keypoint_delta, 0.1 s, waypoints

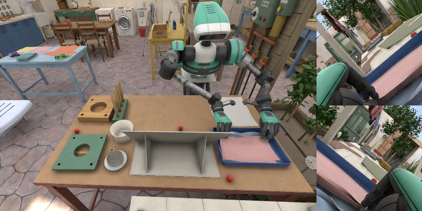R 344 654 519, 3 84 -54, 6 -54 -84, 0, tips 16 32 124, 19 47 124, 3 46 125, -13 47 121, -28 49 109. L 543 653 512, -10 84 -54, 19 55 82, 1, tips 14 -39 123, 23 -50 125, 4 -59 124, -13 -47 122, -28 -49 109. Base. Camera 696, -2 63 77, 100 3 0

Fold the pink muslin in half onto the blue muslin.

R500500500500499500500499500t500515496i500489495m501496497r500501500l500500500 L500499500500499497502504504t502488495i497512495m500500500r500499500l500500500 B500500500
